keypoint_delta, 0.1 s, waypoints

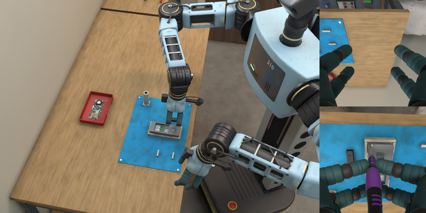R 57 1060 773, -3 100 -4, -15 -4 -99, 3, tips 18 -10 107, 19 9 108, -19 5 109, -19 -5 109. L 78 957 497, -34 94 7, -19 0 -98, 58, tips 19 37 131, 19 -36 131, -19 -37 131, -19 36 131. Base. Camera 1135, 0 79 62, 100 0 0

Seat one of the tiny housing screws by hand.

R500499498499501496500501505t500509493i506484484m500483483r500517483 L500500500500500504499500495t500500500i500500500m500500500r500500500 B500500500
